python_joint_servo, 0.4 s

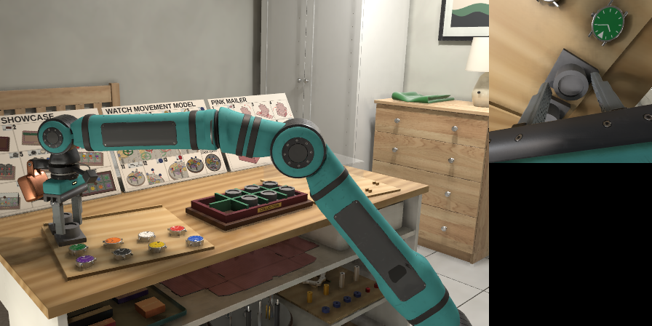R joints -20 34 59 0 87 10, 927 313 49, 0 0 -100, -17 99 0, 59. Base. Camera 47 1175 485, 42 -88 -23, -90 -43 1
arm.servo_j([-0.348, 0.587, 1.031, -0.004, 1.522, 0.176])
arm.gripper.move(0.059)
base.move(0.000, 0.000, 0.000)

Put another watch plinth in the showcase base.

arm.servo_j([-0.348, 0.584, 1.037, -0.006, 1.512, 0.168])
arm.gripper.move(0.044)
